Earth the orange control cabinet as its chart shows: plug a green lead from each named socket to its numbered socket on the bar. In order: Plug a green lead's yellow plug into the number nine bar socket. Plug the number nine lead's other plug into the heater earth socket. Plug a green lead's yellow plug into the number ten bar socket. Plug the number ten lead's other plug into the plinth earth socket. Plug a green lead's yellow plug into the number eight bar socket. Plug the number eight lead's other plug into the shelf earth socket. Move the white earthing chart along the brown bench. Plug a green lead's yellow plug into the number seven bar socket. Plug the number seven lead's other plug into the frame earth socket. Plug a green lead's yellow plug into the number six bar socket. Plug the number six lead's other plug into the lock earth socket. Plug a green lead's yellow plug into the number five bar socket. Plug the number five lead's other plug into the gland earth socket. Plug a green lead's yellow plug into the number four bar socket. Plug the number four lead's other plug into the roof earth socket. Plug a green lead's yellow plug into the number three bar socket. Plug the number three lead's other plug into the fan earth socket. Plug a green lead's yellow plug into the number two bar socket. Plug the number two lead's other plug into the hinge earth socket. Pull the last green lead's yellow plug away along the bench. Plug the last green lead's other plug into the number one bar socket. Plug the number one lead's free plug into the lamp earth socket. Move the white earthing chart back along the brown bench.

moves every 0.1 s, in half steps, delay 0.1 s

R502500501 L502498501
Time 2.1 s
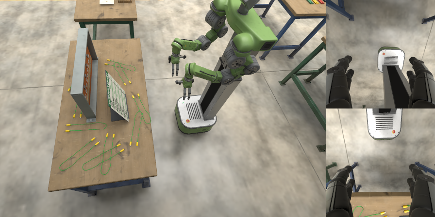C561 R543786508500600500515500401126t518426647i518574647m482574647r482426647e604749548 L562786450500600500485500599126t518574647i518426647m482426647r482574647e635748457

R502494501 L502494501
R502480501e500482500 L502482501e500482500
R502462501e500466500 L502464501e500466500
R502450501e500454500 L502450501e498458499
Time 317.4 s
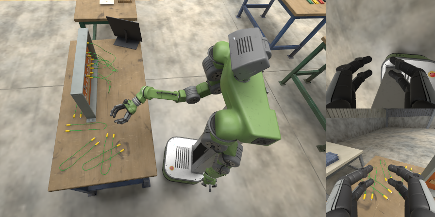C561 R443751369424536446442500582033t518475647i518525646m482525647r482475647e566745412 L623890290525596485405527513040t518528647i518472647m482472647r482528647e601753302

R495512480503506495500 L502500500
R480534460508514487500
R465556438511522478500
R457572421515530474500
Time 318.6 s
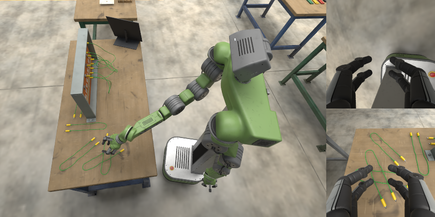C561 R427785333436576491486500599034t518475647i518525646m482525647r482475647e532726380 L623890289526596485405527513040t518528647i518472647m482472647r482528647e601753302

hold
R502498502
hold
hold
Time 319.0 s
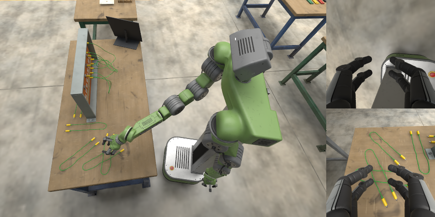C561 R428786333436576491487500599034t518475647i518525646m482525647r482475647e531726380 L623890290525596485405527513040t518528647i518472647m482472647r482528647e601753302

B501499501
B506493508
B515483522
R499498508500500500500 B525471536
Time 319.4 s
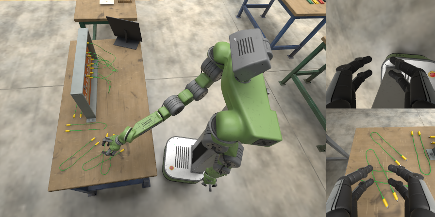C561 R427785330436576490484500599034t518475647i518525646m482525647r482475647e529726382 L623890293526596486404527510040t518528647i518472647m482472647r482528647e601753306

B532462547
B537457553
B537458554
B534462549
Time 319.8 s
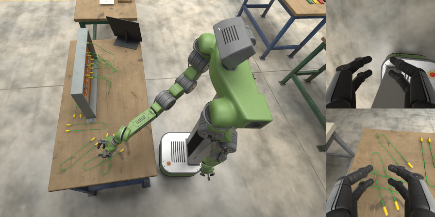C561 R420785327439576480469500595034t518475647i518525646m482525647r482475647e514726391 L620889318528596489404527495040t518528647i518472647m482472647r482528647e596753326

B527469540
R507498488 B517480526
hold
hold
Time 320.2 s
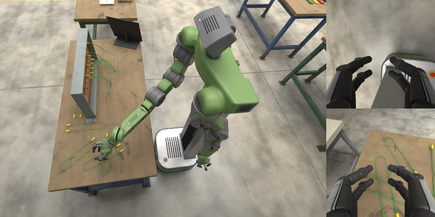C561 R416786322441577475461500592034t518475647i518525646m482525647r482475647e505726393 L616889330529595492405528488040t518528647i518472647m482472647r482528647e592753336

hold
hold
hold
hold
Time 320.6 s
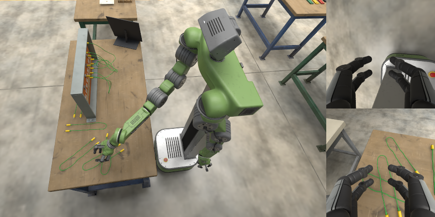C561 R418785320440576476462499592034t518475647i518525646m482525647r482475647e505726393 L617890329528596492405527488040t518528647i518472647m482472647r482528647e593753335

hold
hold
hold
hold
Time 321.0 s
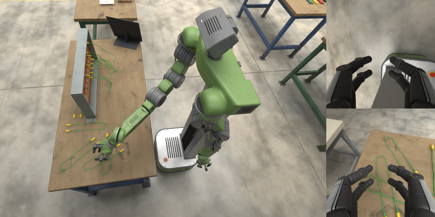C561 R417786321440576475462500592034t518475647i518525646m482525647r482475647e505725393 L617890329528596492405527488040t518528647i518472647m482472647r482528647e592753335

R505500505
R515512522500496496500
R531528544503492490500
R548544566506488487500
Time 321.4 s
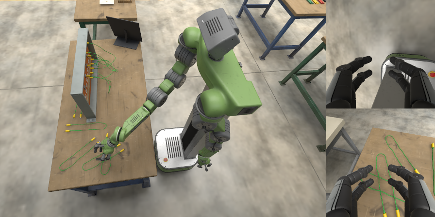C561 R420789325444579475459500591034t518475647i518525646m482525647r482475647e508728397 L617890329528596492405527488040t518528647i518472647m482472647r482528647e593753335

R559554580508486483500
R562556582510486483500
R559550574508486485500
R547542558508490487500
